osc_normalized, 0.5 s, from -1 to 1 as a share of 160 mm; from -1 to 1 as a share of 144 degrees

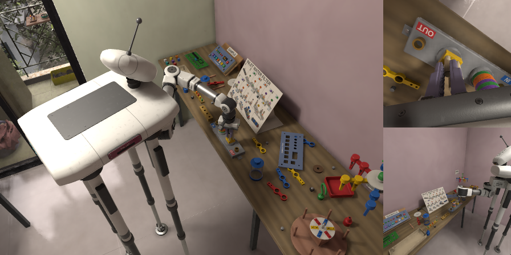R 600 -100 109, 2 0 -100, -46 89 0, 11. Base. Camera -228 -920 1334, 41 58 -70, 76 -65 -10

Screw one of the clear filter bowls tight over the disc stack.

[0.005, 0.014, 0.150, -0.004, 0.000, 0.003, 0.53, 0.000, 0.000, 0.000]
